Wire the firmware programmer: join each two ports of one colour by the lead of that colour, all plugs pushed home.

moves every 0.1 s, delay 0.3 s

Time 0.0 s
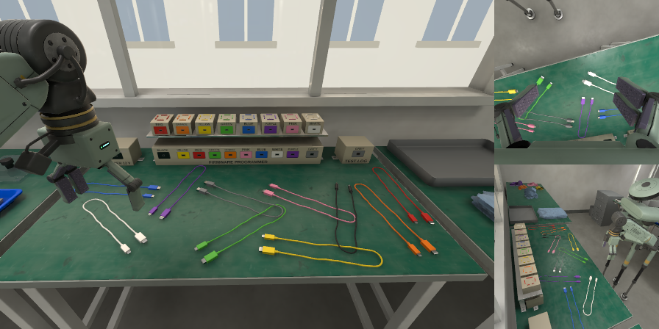C532 R437571329500600500403500525120e419551251

hold
R500497500
R500491500e500491500
R500483500e500482500
R500476500e500477500
R500473500e501476501
R500476500e501478501
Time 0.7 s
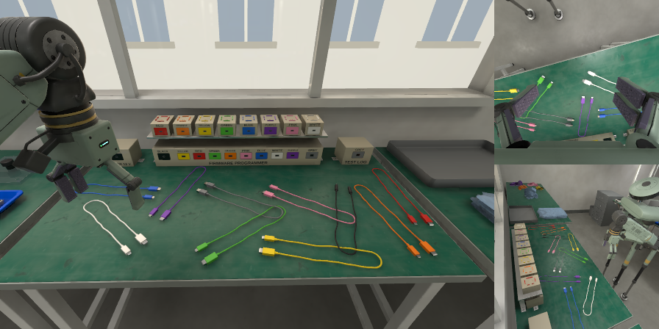C532 R437570329500600500403500525120e420552251

R500480500e500481500
R500482500e500481500
R500484500e499482499
R500491500e498487498
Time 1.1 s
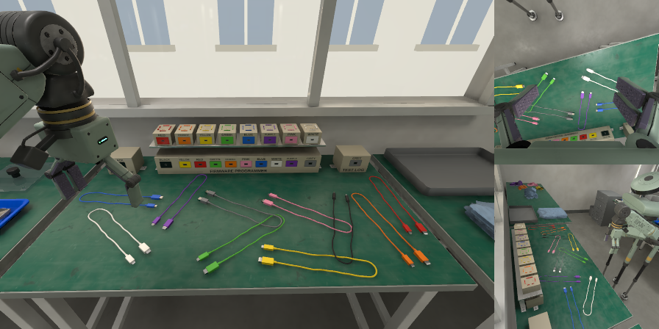C532 R436569329500600500403500525120e420551251

hold
hold
hold
hold
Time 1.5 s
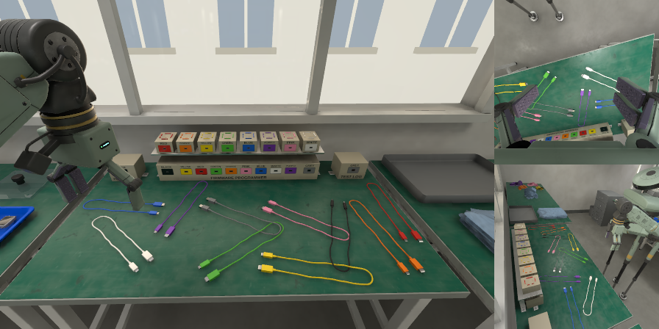C532 R437571329500600500403500525120e419552251

hold
B505497500
B516490500
B529482500
B537477499
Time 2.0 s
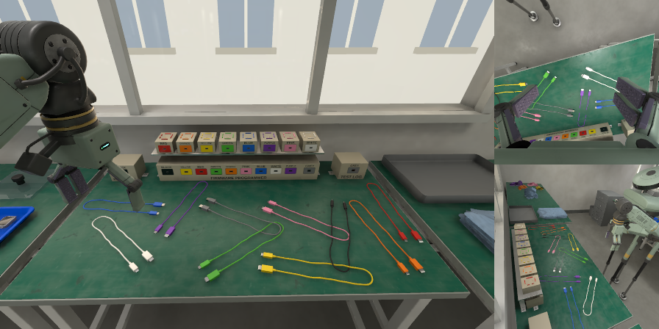C532 R437571329500600500403500525120e419551251

B537477499
B528482500
B514491500
hold
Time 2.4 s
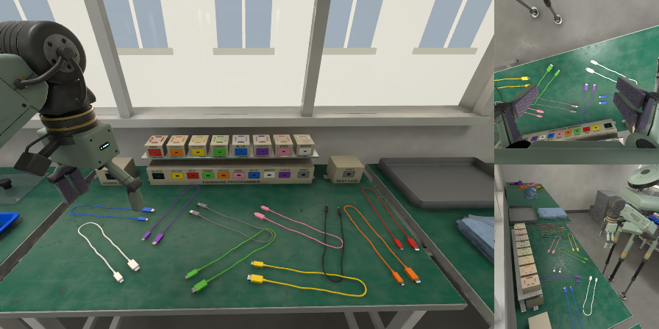C532 R436571329500600500403500525120e419551250

hold
hold
hold
hold
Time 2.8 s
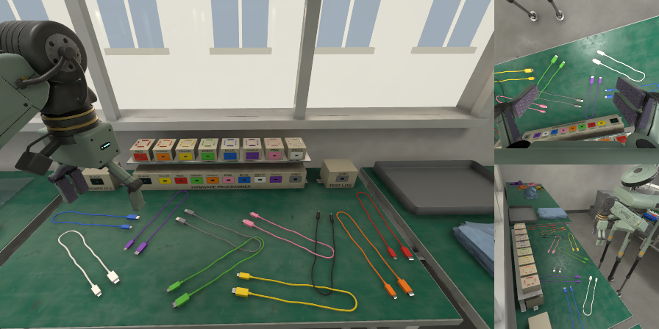C532 R437571329500600500403500525120e419551251

hold
R507503503500500500460e503492499
R516507508500500500460e506486499
R529512514500500500460e505489508
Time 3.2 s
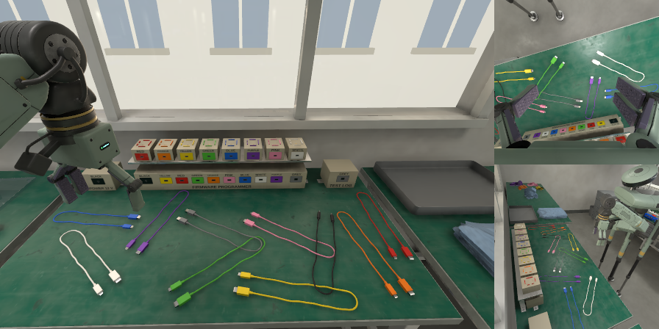C532 R437571329500600500403500525120e419551251

R539517519501501500460e503496519
R546520522501501500460e503500526
R550522523501501499460e505500531
R553523525501501499460e506504537
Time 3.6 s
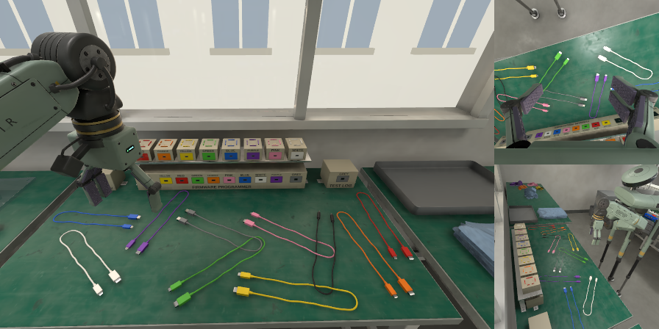C532 R446575334500600500403500525105e421547252

R552523525501501499460e508507541
R552523525501501499467
R552522524502501499500
R551521524502501500500e517501539
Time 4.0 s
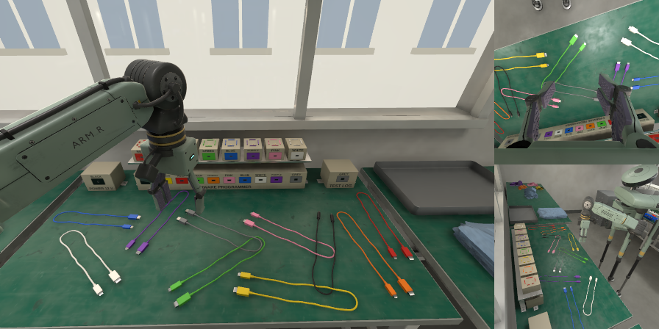C532 R470586345500600501404500527064e424548270

R551522525502502500500e521500540
R551522525e524501540
R552523525502501499500e526505541
R551522525502501499500e528507539
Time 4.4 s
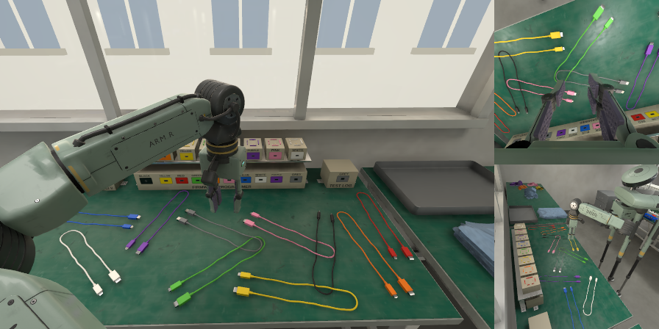C532 R493596356500600503404499529041e432549288

R551522524502502499500e531508538
R552522525e535509537
R551522525502501499500e537510535
R551522525e539512533
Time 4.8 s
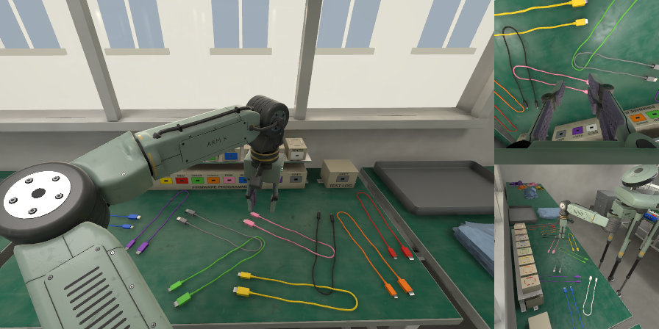C532 R516606366501600504405500531041e446551306

R550522525501501499500e542513531
R549522524501501499500e542514527
R548521524e543516524
R540518520502500500500e538512518
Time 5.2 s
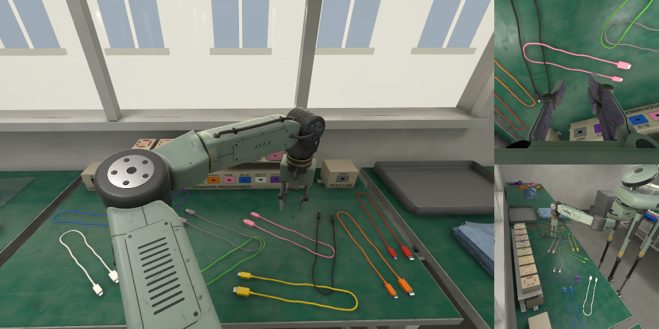C532 R535614375502600505405500532041e459555318

R533515516e532510513
R521509512
R512505508501501499500
R505502504
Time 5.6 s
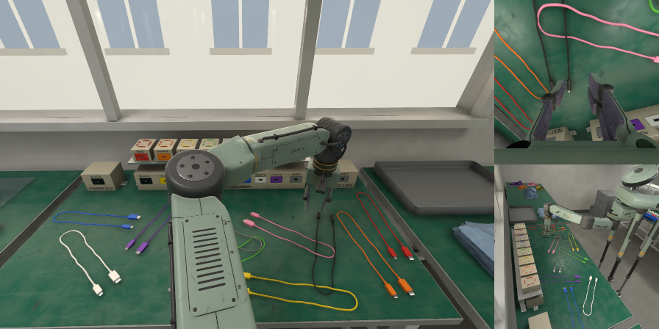C532 R556624385502600506405500532041e481562330

hold
R500500500
hold
hold
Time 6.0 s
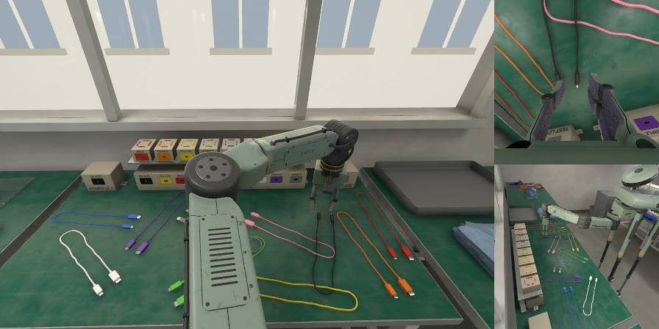C532 R560625387502600506406500533041e484563331

hold
R500508500500499500481
R499517501
R499524502
R500525501e500510502
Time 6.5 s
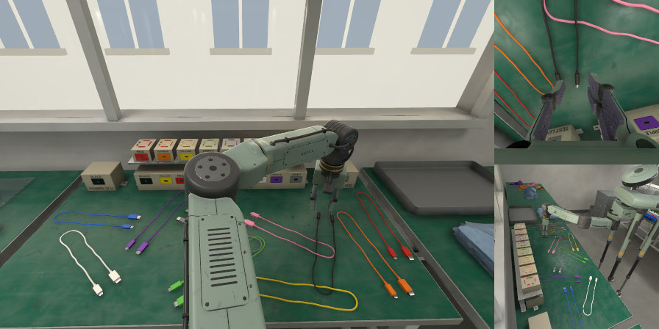C532 R560625387503600507406500533041e484563331

R500520500
R500515500
R500509501
R500505500
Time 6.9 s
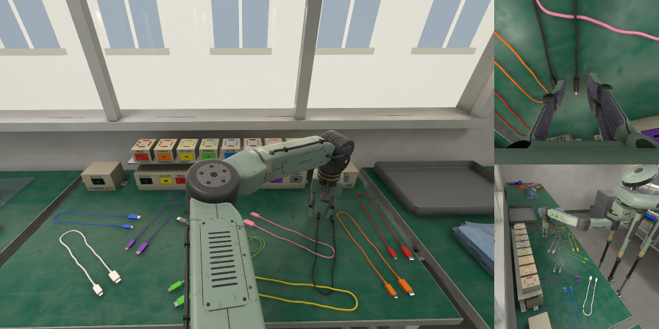C532 R560635387502600506405500532031e484569332

R500505501500500500479
hold
hold
hold
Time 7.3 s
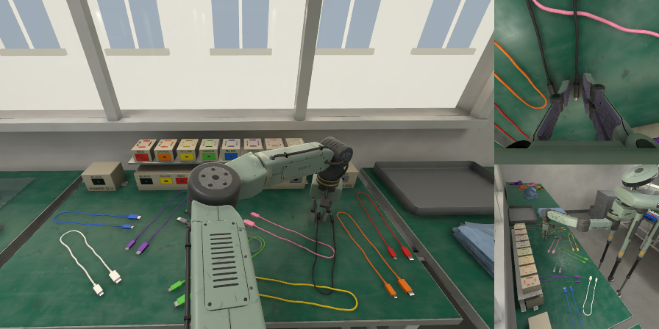C532 R560638388502600507405500532021e484570332

R503504499
hold
hold
hold
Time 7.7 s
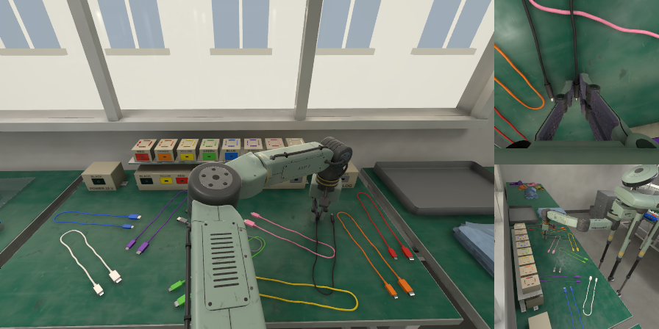C532 R559638388501600507405499532011e484570332

hold
hold
R503495499
R501485498500498499500
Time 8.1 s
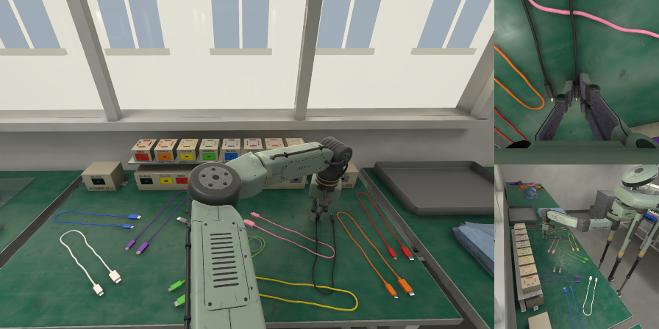C532 R559638388501600507405499533010e484570332

R490473495500490500500e490483494
R480467491500481500500e483476490
R473472488500472500500e477478488
R469481486499465500500e475481487
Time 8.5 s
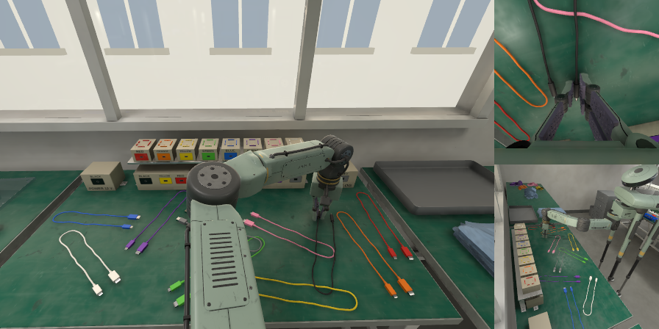C532 R559635387502600507405500531010e483568332

R468491485499462500500e476483486
R468497486499460500500e476486485
R468503486499460500500e477491486
R468509486499462500500e474505489
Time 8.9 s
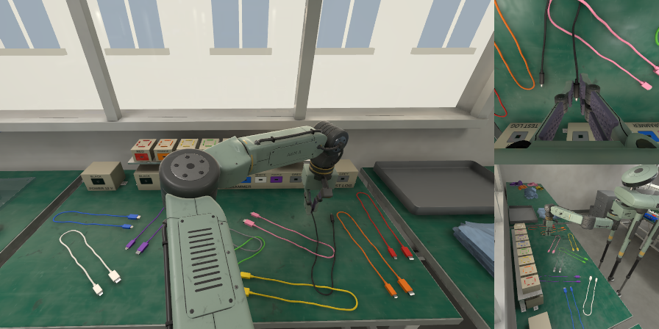C532 R547623382499600507401500485010e471557325

R468516487500465500500e474511490
R470522490500470500500
R475524494499481500500
R483522500500492500500
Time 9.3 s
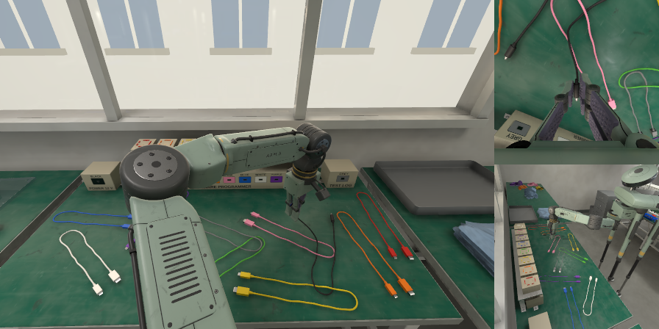C532 R532625375496600505426500433010e460557320

R490517502500497500500
R495511502500499500511
R498505501
hold
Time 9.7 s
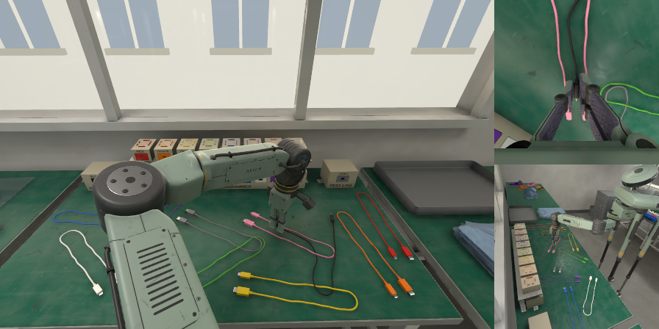C532 R523634374495600504444500417010e455560318

hold
R499501500
hold
hold
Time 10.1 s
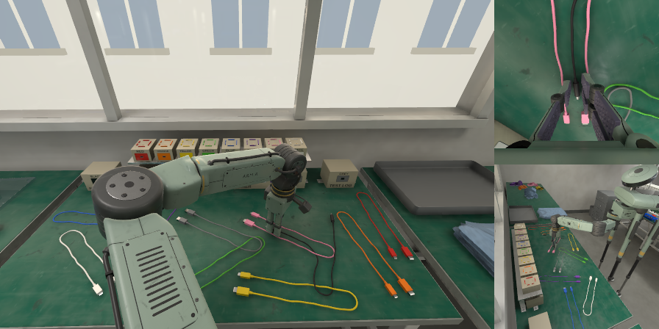C532 R522637374495600504445500417021e454562318

hold
hold
hold
R500492500
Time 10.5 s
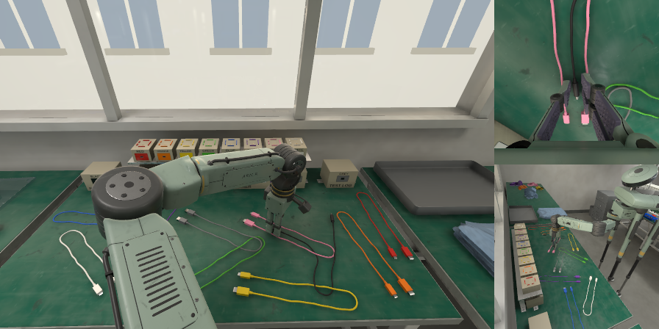C532 R522637374495600504445500417020e454562318

R498482501500500501519e501488497
R488471503e497483492
R476466506501499501500e491483487
R460473510501498502500e485486483
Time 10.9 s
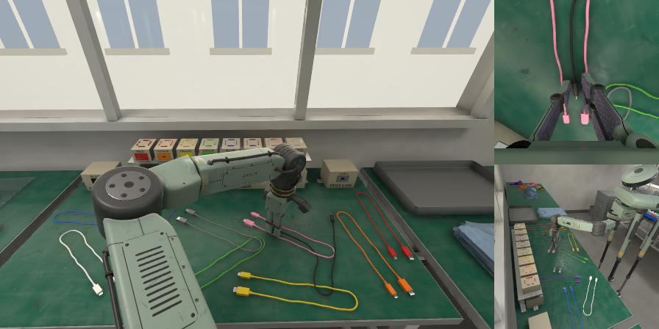C532 R522634374495600503445500417021e454560317

R449482513501498502500
R443489515501498502500
R442494515501498503500e482499483
R443498515502498503500e485499485
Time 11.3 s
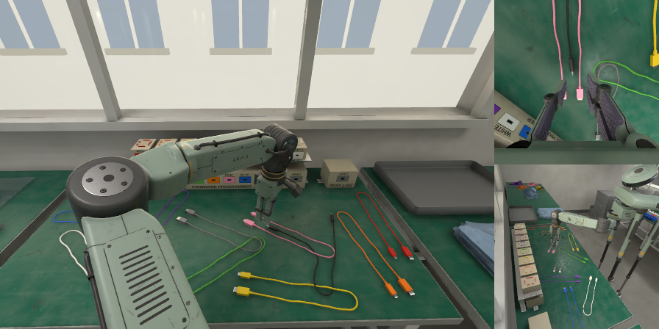C532 R509622378492600505447500415040e448554310

R441501516502498503500e486502486
R444505514501498502500e488506490
R447507514501498502500e490508493
R455507512e492508495
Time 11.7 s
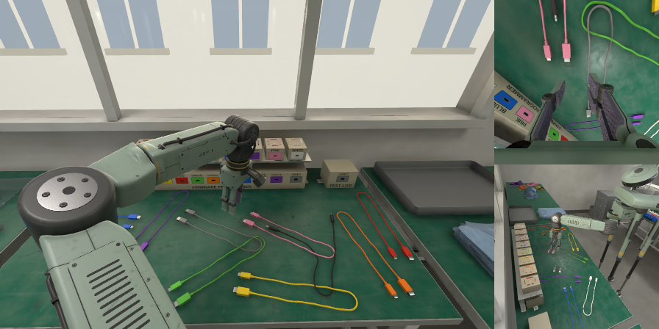C532 R486620383489599506449500414040e442555305

R464507509e495506497
R476506506e497504498
R486503504501500501500e498504499
R494501502
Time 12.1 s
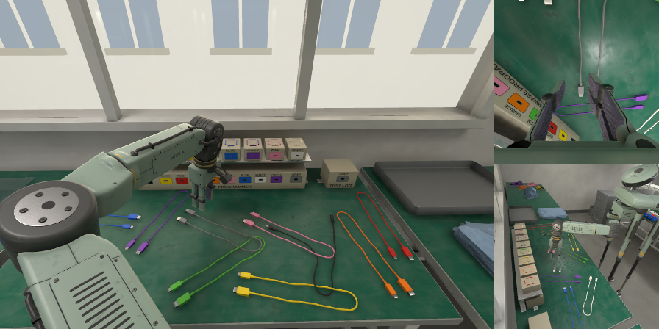C532 R464622389487599507451500413040e438558301

hold
hold
hold
R500500500
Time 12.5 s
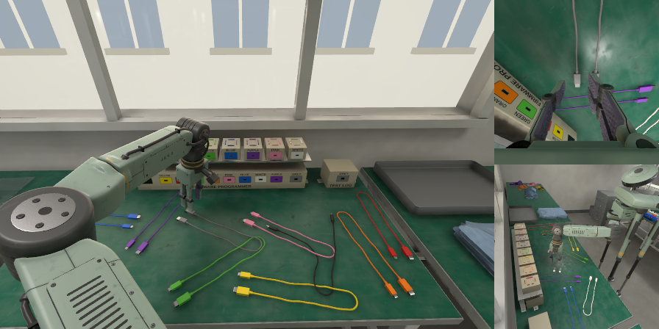C532 R456624391487599508451500413040e437559301

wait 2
R500508500500498500486
R499517500
R499524500500498500500
R498525500500497500500
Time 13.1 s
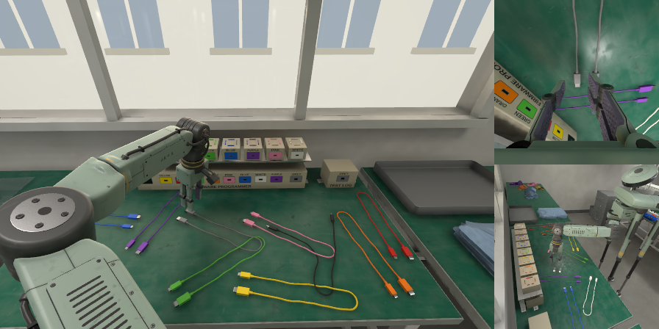C532 R456624391486599508451500413040e437559301

R499520500
R500513501e500503501
R500509500
hold
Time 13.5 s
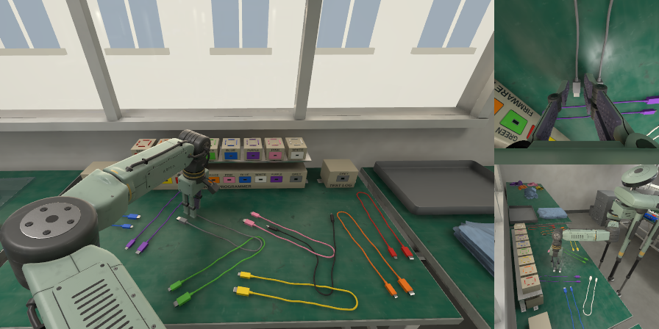C532 R456634391486599507455500411026e436564301

R500501500
R500502500500500500474
hold
hold
hold
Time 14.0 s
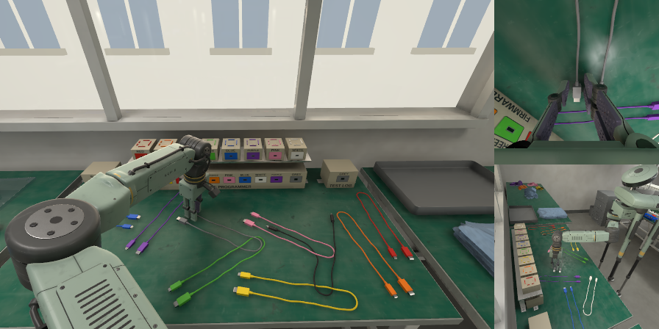C532 R456637392486599507455500411026e436565302

hold
hold
hold
hold
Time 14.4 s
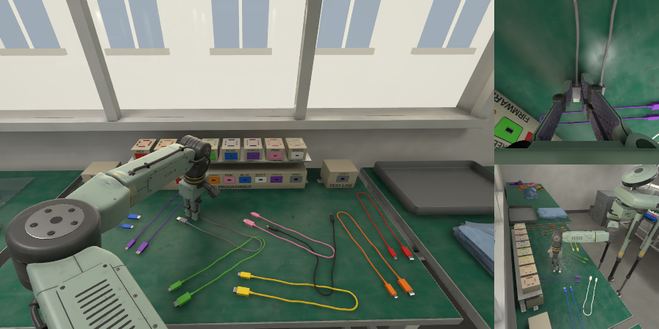C532 R456637391486599507455500411015e436565302

hold
hold
R500492501
R502480501500501500500
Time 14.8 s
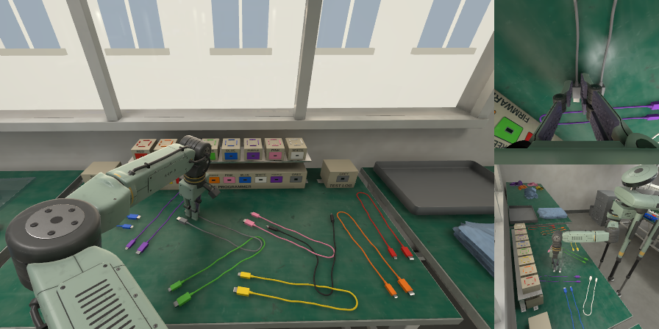C532 R456637391486599507455500411014e436565302

R508465501500504500500
R518457501500508500500e508478501
R537466503500512500500e513481507
R554480505500516500500e517489514
